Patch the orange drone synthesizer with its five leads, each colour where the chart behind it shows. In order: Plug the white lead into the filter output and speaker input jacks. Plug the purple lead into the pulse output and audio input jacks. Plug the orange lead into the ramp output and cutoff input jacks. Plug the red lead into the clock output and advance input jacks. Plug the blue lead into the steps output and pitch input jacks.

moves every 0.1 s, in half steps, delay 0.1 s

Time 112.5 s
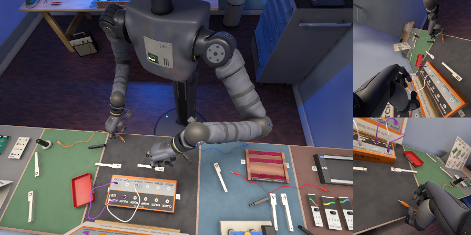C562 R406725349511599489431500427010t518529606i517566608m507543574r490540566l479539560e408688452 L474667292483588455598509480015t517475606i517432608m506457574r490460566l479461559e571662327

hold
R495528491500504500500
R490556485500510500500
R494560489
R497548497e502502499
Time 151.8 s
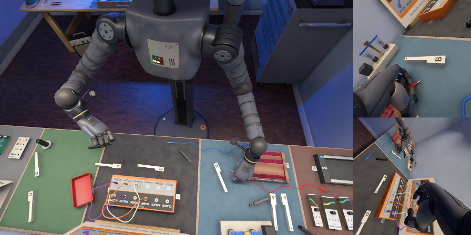C562 R414667314490588453593491464015t517526607i517568608m506544574r490540566l478538559e368666403 L562739294500600500547500588000t518465606i519444607m506456569r491460561l479461555e573686393

L501494502t501487494i502511494m500500497r500499497l500499498
L503486500501500502500t501487493i502512494m500500497l500499498
L509472498499500506500t501487493i502512493m500500497l500499498
L510464497499500506500i503513492m500499498r499499499
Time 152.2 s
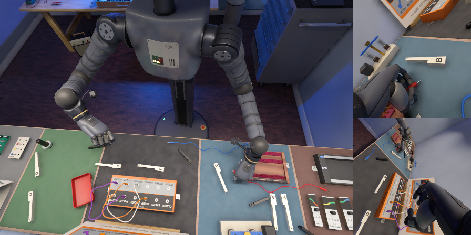C562 R414667314490588453593492464015t517526607i517568608m506544574r490540566l478538559e368666403 L562737294499600500547500588000t517464605i519444608m507456565r491459558l479459552e574686393

L514456499499500508500m500499498r499499499l500499499
L519448498499498511500
L523438497501498514500
L527430496501498517500t503488494r500499499e521488488
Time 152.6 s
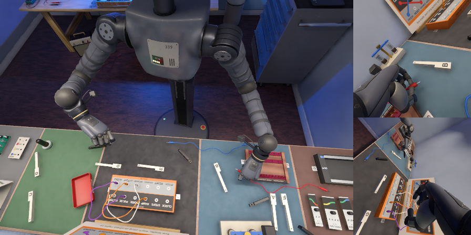C562 R414667314490588453593491464015t517526607i517568608m506544574r490540566l478538559e368666403 L566726294492600500547504588000t517463605i519444608m507455563r490458557l478458551e578684393

L533422494498498520500
L536416494498498523500
L541408493497498525500
L545402492496498527500
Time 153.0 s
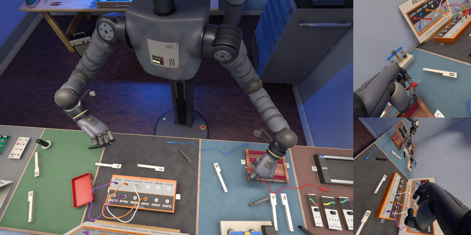C562 R414667314490588453593491464015t517526607i517568608m506544574r490540566l478538559e368666403 L572709292477597498544512589000t517463605i519444608m507455563r490458556l478458551e583681390

L548400492496498529500
L549402494496498529500
L549402494494498531500
L548402492493496529500
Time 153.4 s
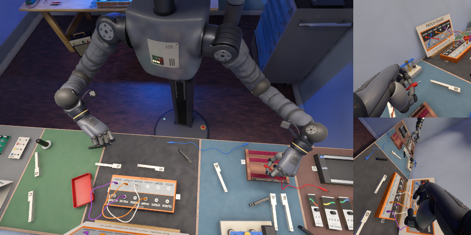C562 R414667314490588453593491464015t517526607i517568608m506544574r490540566l478538559e368666403 L582687291457590494539524589000t517463605i519444608m507455563r490458556l478458551e589676385

L546402493491496528500
L543402493490496529500
L541402493489498527500
L537400495489498524500
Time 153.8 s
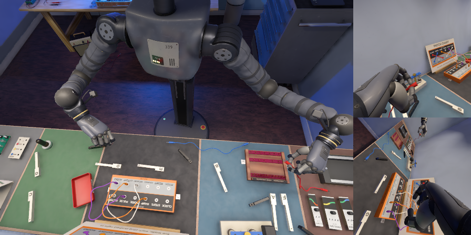C562 R414667314490588453593491464015t517526607i517568608m506544574r490540566l479538559e368666403 L591665289439578487529538588000t517463605i519444608m507455563r490458556l478458551e594671378

L533398496486498521500
L529398497485498520500
L520398499484498518500
L510398500483500517500
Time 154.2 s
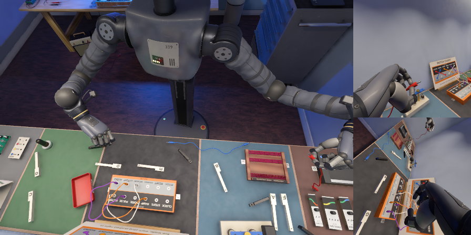C562 R414667314490588453593492464015t517526607i517568608m506544574r490540566l478538559e368666403 L598642288428565478521551583000t517463605i519444608m507455563r490458556l478458551e598665371

L498402501482502512500
L488406504481502508500
L475410507479504506500
L465416508480506504500
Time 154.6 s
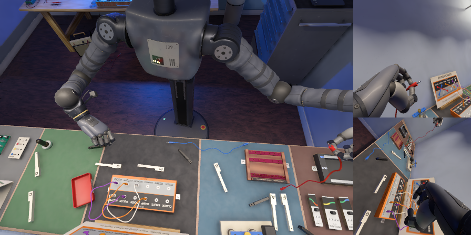C562 R414667314490588453593492464015t517526607i517568608m506544574r490540566l479538559e368666403 L596621288422556471518564575000t517463605i519444608m507455563r490458556l478458551e600661365

L452424508479508499500
L442430511477508498500
L432436514478510495500
L430448515479512494500
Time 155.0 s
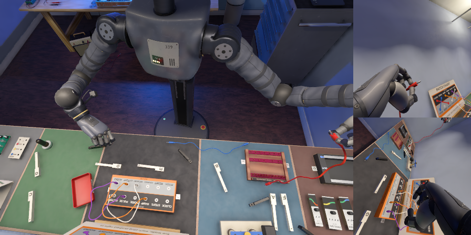C562 R414667314490588453593492464015t517526607i517568608m506544574r490540566l478538559e368666403 L585605290421551467522575563000t517464605i519444608m507455563r490458556l478458551e599659361

L454468509486508496500t502488495i503513491r500499500
L483490504
hold
hold
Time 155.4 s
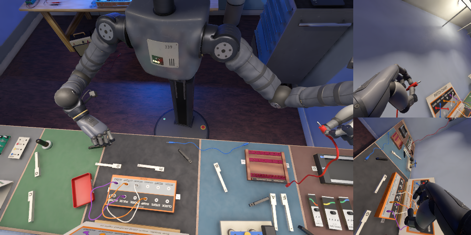C562 R414667314490588453593491464015t517526607i517568608m506544574r490540566l478538559e368666403 L577599292421551466527579555000t517463606i519444608m507455563r490457556l478458551e599658358

hold
hold
L459484507491508492500
L422468515481514487500e501490486
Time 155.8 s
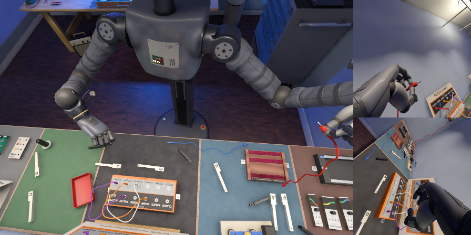C562 R414667314490588453593492464015t517526607i517568608m506544574r490540566l479538559e368666403 L577599292421551467528579555000t517463606i519444608m507455563r490457556l478458551e598658358

L404464518476518483500e502486483
L403470520478518482500
L406476520478520482500
L407480519479522481500
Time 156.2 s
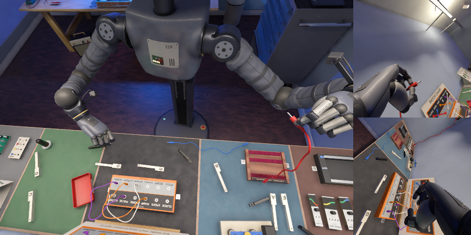C562 R414667314490588453593492464015t517526607i517568608m506544574r490540566l478538559e368666403 L556592296424556468545581537000t517463606i519444608m507455563r490457556l478458551e599656354

L410484516481522480500
L410486516480522478500
L411486518480524478500t502489495i503514490
L413486517482524478500
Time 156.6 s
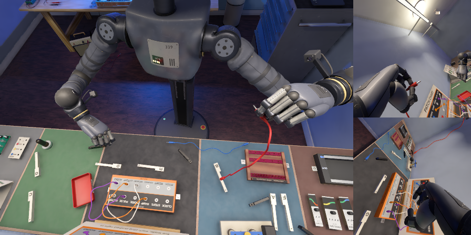C562 R414667314490588453593492464015t517526607i517568608m506544574r490540566l479538559e368666403 L537589300429564472562577516000t517463606i519444608m507455563r490457556l478458551e600649348

L413488517482526478500
L415490515482526478500
L417492516485526479500
L415492515485524479500
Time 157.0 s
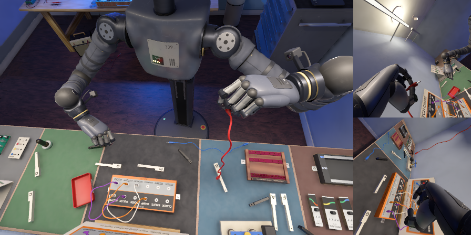C562 R414667314490588453593492464015t517526607i517568608m506544574r490540566l479538559e368666403 L519588303435573476576565493000t518464606i519445608m507455563r490457556l478458551e600636340

L412492515485526479500
L412492515487528477500
L410492516487526477500
L410494516488526479500
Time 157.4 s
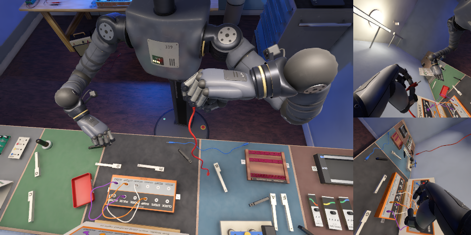C562 R414667314490588453593492464015t517526607i517568608m506544574r490540566l478538559e368666403 L500587307444581480582549472000t518464606i519445608m507455563r490457556l478458551e588626324

L413494517488526479500
L419496517489524480500
L425496515490522482500
L432496514492520484500
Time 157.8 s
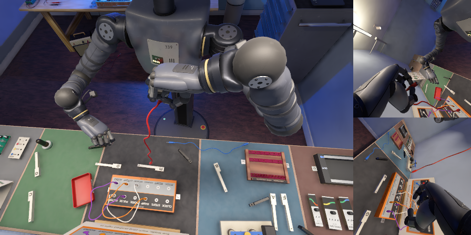C562 R414667314490588453593492464015t517526607i517568608m506544574r490540566l478538559e368666403 L482586311454587483582533453000t518464606i519445608m507455563r490457556l478458551e569617311

L440498512493518485500
L448498512496514488500
L456498510495512491500
L464498506497510493500
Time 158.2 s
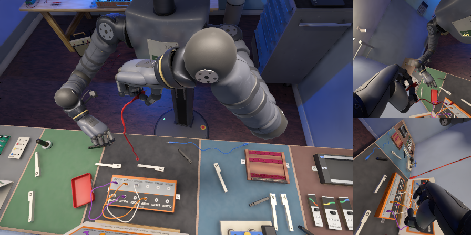C562 R414667314490588453593492464015t517526607i517568608m506544574r490540566l478538559e368666403 L470586313462591484578522441000t518464606i519445608m507455563r490457556l478458551e553609306

L473498504498508494500
L478500505497506497500
L487500503
L496500501499500498500
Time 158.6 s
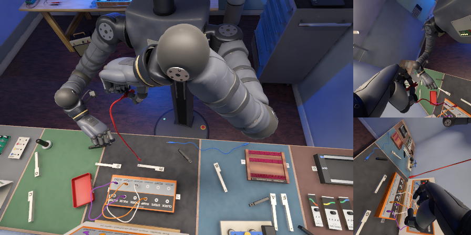C562 R414667314490588453593492464015t517526607i517568608m506544574r490540566l478538559e368666403 L464586314465592485575518436000t518464606i519445608m507455563r490457556l478458551e546606305

hold
hold
hold
hold
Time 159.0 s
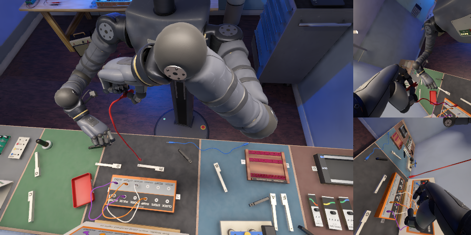C562 R414667314490588453593492464015t517526607i517568608m506544574r490540566l478538559e368666403 L464586314465593484575517437000t518464606i519445608m507455563r490457556l478458551e545606305

hold
R509500498496494498500
R520500496490484498500
R527500496486476496500
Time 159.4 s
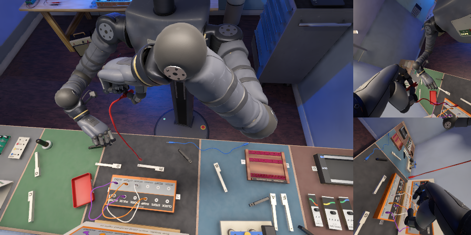C562 R416667313492587451594490467015t517526607i517568608m506544574r490540566l478538559e368667403 L464586314465593484575517437000t518464606i519445608m507455563r490457556l478458551e545606305

R529502494483472495500
R529502494482470494500
R527502496482468494500 L498498501
R525502495482468494500
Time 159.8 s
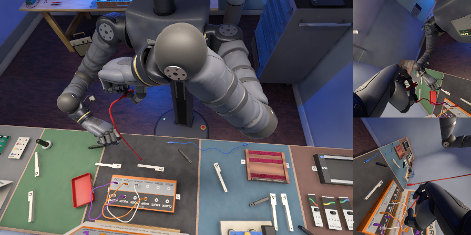C562 R422667312507580441598484489015t517526607i517568608m506544574r490540566l478538559e370669404 L464586314465593484575517437000t518464606i519445608m507455563r490457556l478458551e545606305

R523502494482468494500
R523502494482468494500
R523502494482468494500
R523502494482468497500 Lt503489496i503514489
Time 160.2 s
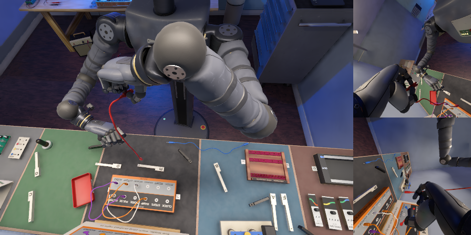C562 R428667310525571434597480515015t517526607i517568608m506544574r490540566l478538559e372671402 L463585314465593484575517437000t518464606i519445608m507455563r490457556l478458551e545605305

R523502494482468497500
R521502494482470494500
R521502494482470494500
R522502492482468494500
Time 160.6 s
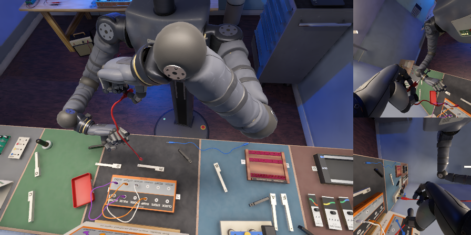C562 R434667309543561433589480540015t517526607i517568608m506544574r490540566l478538559e376673398 L464585314465592484575517437000t520465607i519445607m507455563r490457556l478458551e545605305

R525502493483468495500 Lt500488494
R525502493482468497500
R524502491481470495500
R528504490482470494500
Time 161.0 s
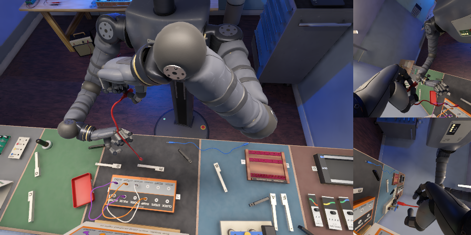C562 R439667307561550438576484563015t517526607i517568608m506544574r490540566l479538559e380674391 L463585314465593484575517437000t519465607i519445607m507455563r490457556l478458551e545605305

R530504489483470495500
R527504489485472497500
R524506488487476497500
R520504489493486498500
